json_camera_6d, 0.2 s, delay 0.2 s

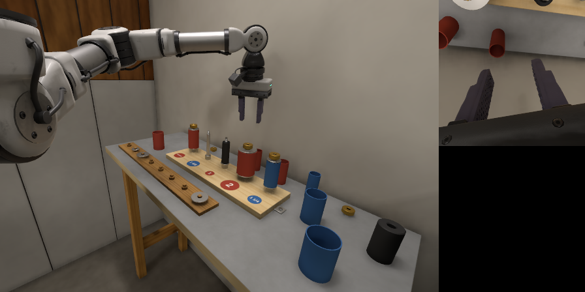R 99 -91 646, 3 87 49, -89 -20 41, 45. Base. Camera 327, 4 -94 -35
{"arm": {"position": [0.099, -0.091, 0.646], "rotation": [-0.457, 0.445, -0.770, -0.889, -0.197, 0.413], "gripper": 0.045}, "base": [0.000, 0.000, 0.000]}

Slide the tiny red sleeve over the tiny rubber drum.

{"arm": {"position": [0.135, -0.025, 0.682], "rotation": [-0.661, 0.395, -0.639, -0.747, -0.259, 0.612], "gripper": 0.045}, "base": [0.000, 0.000, 0.000]}
